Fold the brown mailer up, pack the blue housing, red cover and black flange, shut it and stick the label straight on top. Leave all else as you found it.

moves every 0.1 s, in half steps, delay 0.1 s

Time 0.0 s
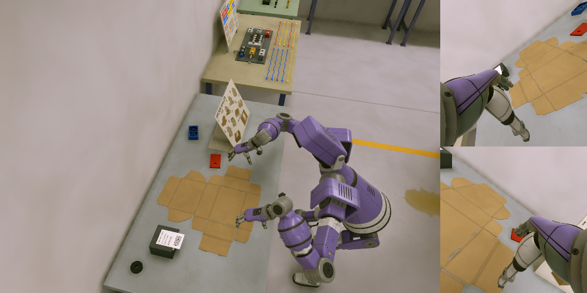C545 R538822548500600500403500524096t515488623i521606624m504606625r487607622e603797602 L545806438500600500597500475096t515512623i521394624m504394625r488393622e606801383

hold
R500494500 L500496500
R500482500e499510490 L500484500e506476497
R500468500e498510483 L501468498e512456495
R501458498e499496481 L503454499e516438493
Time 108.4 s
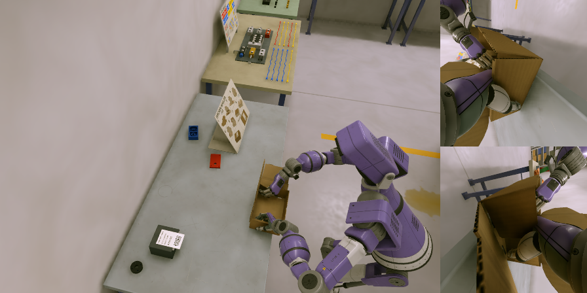C545 R571847512431570519475501403000t514540624i520554626m504552625r488550620e677813551 L558846458427568509473483405006t518459625i521438623m504439623r488437621e592787361

Lt500478491
Lt500478491r500499500
R497510498
L504522497
Lr500501500
R498502499500500500500
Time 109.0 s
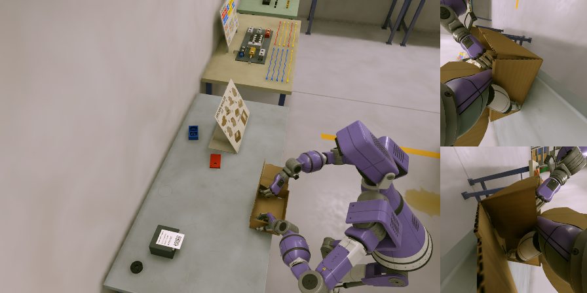C545 R571847512431570519475501403000t514540624i520554626m504552625r488550620e677814551 L558846458427568509473483405006t517460625i521439623m504438623r488437621e592787361

hold
Lr500499500
hold
R498502499500500500500
Lr500501500
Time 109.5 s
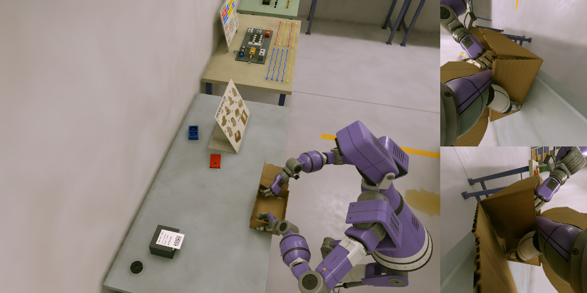C545 R571847512431569519474501403000t514540624i520554626m504552625r488550620e677814551 L558846458427568509473483405006t517460625i521439623m504438623r488437621e592787361

hold
R496502500
Rm500499499 Lr500499500
Rt499507498i500494498 L502522497504504505500t500481493i500499500m500499501
Rt500499500i500501500m500499500 L499522497506504494500t500483494i500498501m500498501
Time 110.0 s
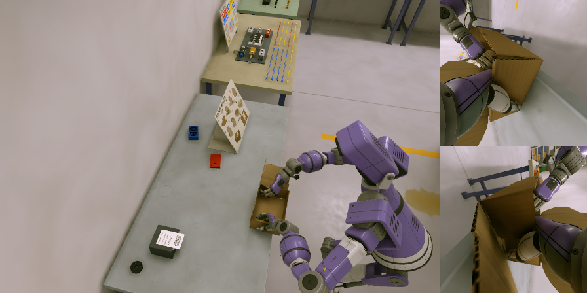C545 R571847512431570519474501403000t514540624i520554626m504552625r488550620e678814551 L558846458427567509473484405006t517460625i521439623m504438623r488438621e593787361

Rt500499500m500501500r500501500 L498520499505504487500t500485495i500497501
Rt499498500i500501500m500502500r500502500 L499518497503502486500t501486495
R504496497t499498500i500502500m500503500r500503500 L497514498503502483500t502487495i500498500m500499500
R512488495500498500500t499497500i500503500m500504500r500505500 L496512500503502479500
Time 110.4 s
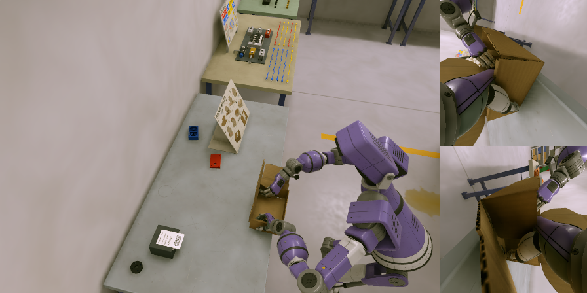C545 R571847512431570519474501403002t515537625i520556626m504553625r488550620e677813551 L558847458435575508473487405008t513459625i521436624m504437624r488437621e591785361

R519480495t499492499i500508499m500509500r500512501 L496512500502500476500t504489496
R523472497t500486498i501512499m500514500r500511501 L498510499502500476500t504492498m500501500r500501500
R530464496t500480498i501516500m500515501r500514501 L498510499500500475500t503493498
R535456494t500488500m500513501r500515501 L498510499498498474500
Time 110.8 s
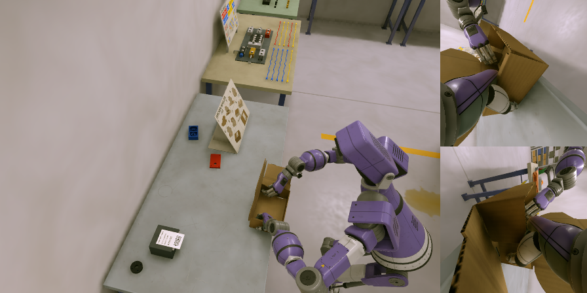C545 R575843511431570518475501403020t514529624i520564625m504563625r488561621e680812553 L558848458448585509472492404007t512456624i521434624m504435624r487436621e589782363

R536450497t500496501 L498508499497498480500t503494498
R537446504498500495500 Li500499500
R532448525496500486500
R524452552492500477500 Lt502494498
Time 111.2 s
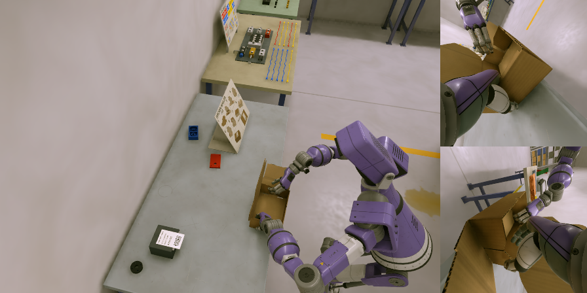C545 R583832511432571518475501403043t515517624i521575626m504575626r488576622e685808557 L558848458459591508471495404007t513456624i521434624m504435624r487436622e587781364

R518454574489500471500
R516452587487502465500
R515450588486502463500
R514450590485502462500
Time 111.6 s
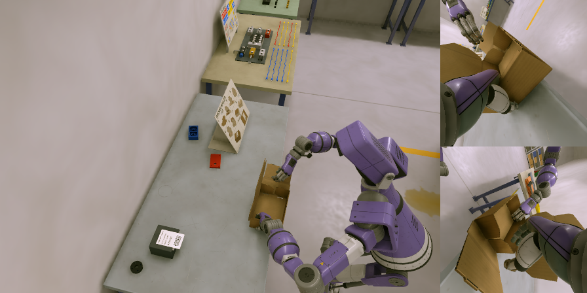C545 R588822525447584513474499403043t515518625i521575626m504576626r488576622e685797564 L558848458459591508471495404007t513456624i521433624m504435624r487436622e587781364

R515456588485500464500
R514460586486500467500
R517478580486502472500
R519506577486504481500 Lr501503499
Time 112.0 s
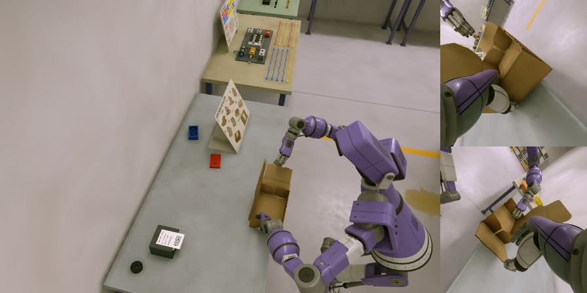C545 R593812543471596503473495404043t515518625i521575626m504576626r488576622e679788566 L558848458459591508471495404007t513456624i521433624m504435624r487436622e587781364

R524538575487504490500 Lt501494498
R528566568486506501500
R529580559485506506500 Lr500502499
R525582550487506507500
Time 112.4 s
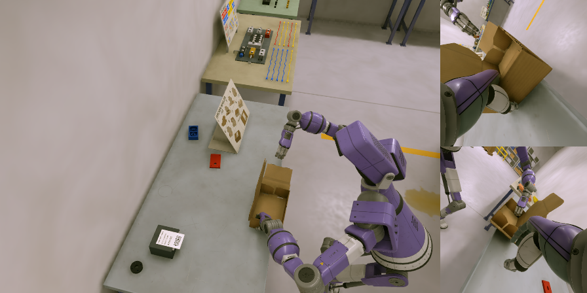C545 R598819559478597493470486406043t515518625i521575626m504576626r488576622e681789566 L558848458459591508471496404007t512456624i521433624m504435624r488436621e587781364

R514580528493504505500
R504578497496502503500e508524490
R494572474 Lm500502499
R489560462
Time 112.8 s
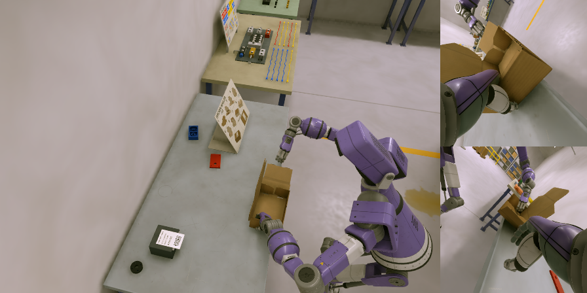C545 R602837564474596486468478408043t515518625i521575626m504576626r488576622e684795564 L558848458459591508471496404007t512456624i521433624m504435624r488436621e588781364

R485538453 Lt502495498
R484518446
R487504458
R495500481 L502508497
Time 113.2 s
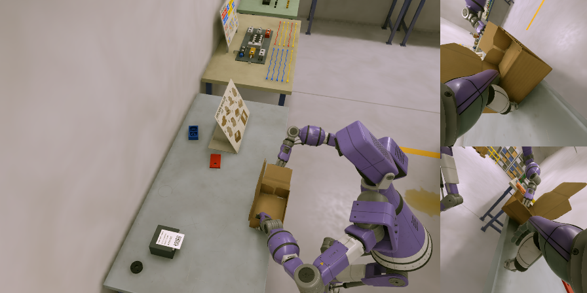C545 R599845555474596487468479408043t515518625i521575626m504576626r488576622e684800562 L558848458459591508471496404007t512457624i521433624m504435624r488436621e587781364

Lt501495499
R500500500
hold
hold
hold
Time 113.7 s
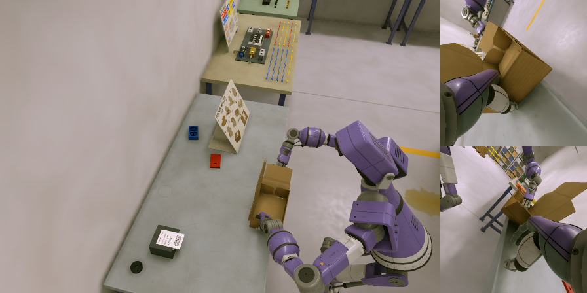C545 R598845552474596487468479408043t515518625i521575626m504576626r488576622e684800562 L558848458459591508471496404007t512457624i521433624m504435624r488436621e588781364

R500500500
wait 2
R508482482503506504500
R512464466506508506500
R505456466512504511500
R490458476518500517500 Lt501494498
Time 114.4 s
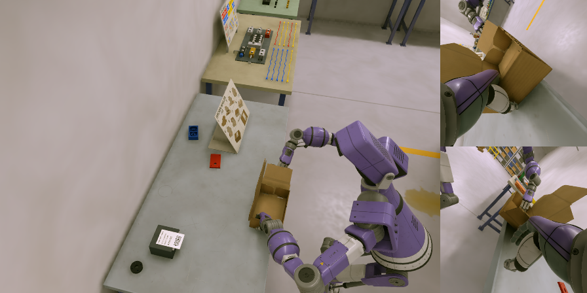C545 R600840548471595491465481408043t515518625i521575626m504576626r488576622e689799563 L558848458459591508471496404007t512457624i521433624m504435624r488436621e588781364

R483462481521498521500
R480466482520498522500
R475466475519500527500e511490504
R470466467520502530500
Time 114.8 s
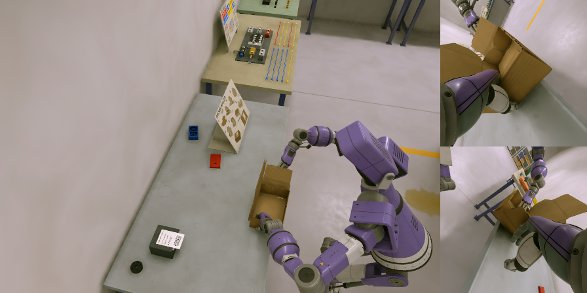C545 R595832544456590505468490406043t515518625i521575626m504576626r488576622e693797564 L558848458459591508471496404007t512456624i521433624m504435624r488436621e588781364

R469468457517502530500
R471476449512500527500
R474486444507500520500
R478494440504500514500m500500499
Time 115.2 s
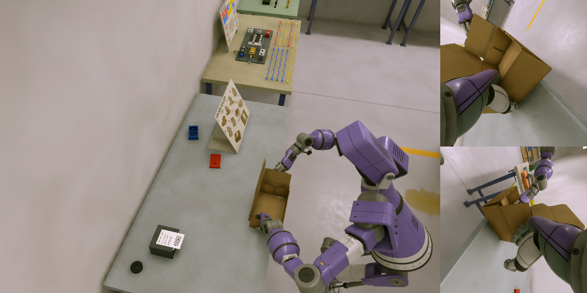C545 R588825534439577516469494405043t515518625i521575626m504576626r488576622e694797564 L558848458459591508471496404007t512456624i521433624m504435624r488436621e588781364

R483498445503500511500
R484500450503500511500
R485502453503500511500m500501500
R483508456503502511500
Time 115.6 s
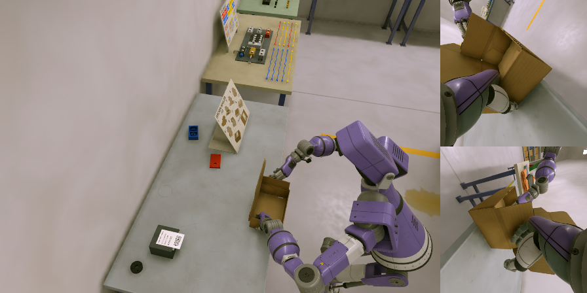C545 R584825523432572518469494405042t515518625i521575626m504575625r488576622e691802561 L558848458459591508471496404007t512456624i521433624m504435624r488436621e588781364

R482516458504500509500
R480522462504500509500
R482530467502500508500i501508501 L501508498
R485540473i501511501 Lr500501500
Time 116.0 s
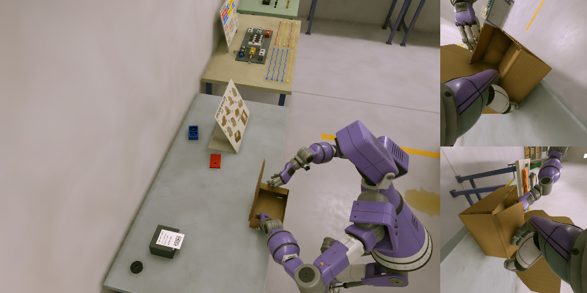C545 R580827515427566520468494405038t515518625i520566624m504576625r488576622e687808557 L558848458459591508472495404007t512457624i521434624m504436624r488436621e588781364

R488548480499500497500i502514502
R491548491498500492500i502509501
R495544504497500485500
R496538516499500481500i501500500
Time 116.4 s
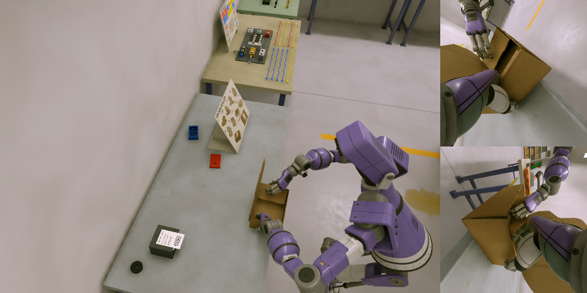C545 R578836511429568519469494405046t515518625i521582626m504576625r488576622e685813553 L558848458459591508472496404007t512457624i521433624m504436624r488436621e588781364

R495538518507500483500i501497500
R493538512516500488500i501495500
R496536507513500493500i500494500
R500530504507500499500i500494499m500499501
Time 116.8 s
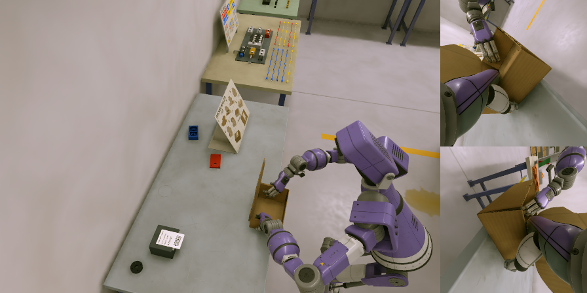C545 R577845514436574523468503405046t515518625i522581626m504576625r488576622e682813552 L558848458459591508472496404007t512457624i521433624m504435624r488436621e588781364

R502516505503500502500i500495499
Ri500495499
hold
Ri500494500
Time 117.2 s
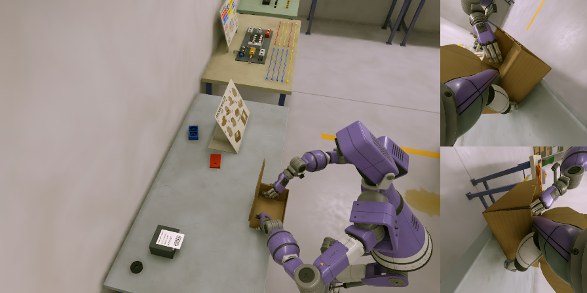C545 R577846514436573524469504405044t515518625i521578625m504576626r488576622e681813552 L558848458459591508472496404007t512457624i521433624m504435624r488436621e588781364

R500510504503500499500t500503500i500499500m500499499r500497500
R497508505503500490500t500505500i499500500r500495500
R497504505504502480500t500505500m500499500r500495500
R494502506505502475500t500505500i501500500m501500500r500495500
R494500506503502474500t500505500i501500500m501500500r500498500
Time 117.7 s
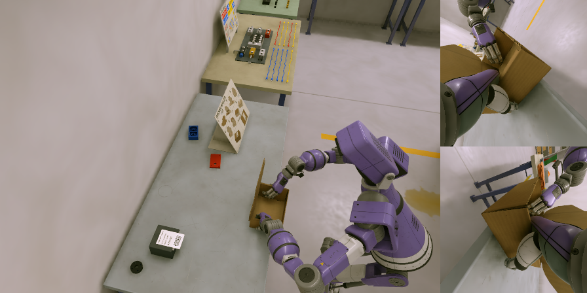C545 R577847514443578526469508405041t515522625i520580625m504576625r488572622e678812552 L558848458459591508471496404007t512456624i521433624m504435624r488436621e588781364

R494498506503504474500t500504500m500499500r500501500
R494500506504504472500t500504500m499500500r500501500
R494500506504502472500t500504500
R494500506503504474500t500504500i500499500
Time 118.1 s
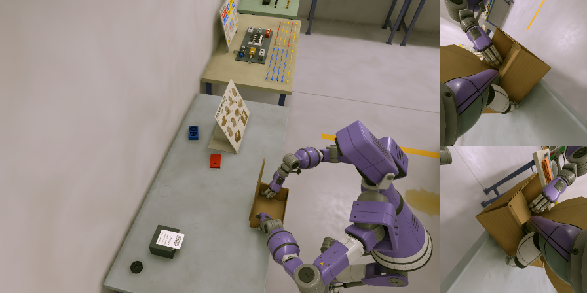C545 R576846515459587528469516406037t515527625i521581625m504577625r487572622e668810551 L558848458459591508471496404007t512456624i521433624m504435624r488435621e588781364

R495500504503502483500t500504500i500499500m501500500
Rt500504500i500499500
Rt500504500i500499500
R500504504498502499500t500504500i500499500
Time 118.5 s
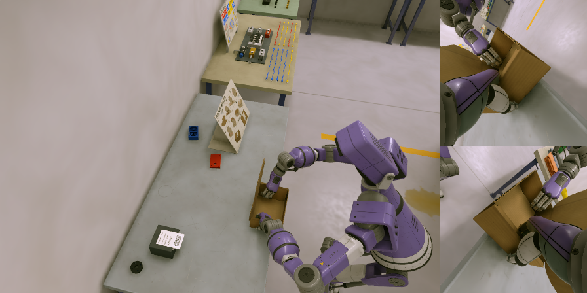C545 R576846515469591529471520406033t515532625i521582625m504578625r487573622e662808550 L558848458459591508471496404007t512456624i521433624m504435624r488435621e587781364

R500504504493502501500t500504500i500499500
R501502507489502503500t500504500
R502502505486500504500t500504500
R500500504485500506500t501506498i500496500m500498500r500501500
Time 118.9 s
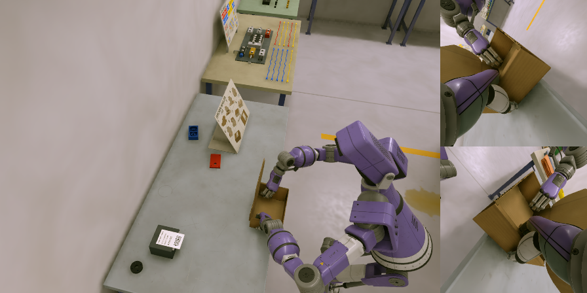C545 R576846515468591525470516406029t515536625i521582625m504579625r487573622e664808550 L558848458459591508471496404007t512456624i521433624m504435624r488435621e588781364

R500500504484500505500t502519492i500487499m500493499
R500500504484502505500t504531483i500480497m500488497r500499499
R499498502485502506500t505533481i499479496m500487496r500497499
R500498500485500506500t505532482i499478495m500487496r500493499
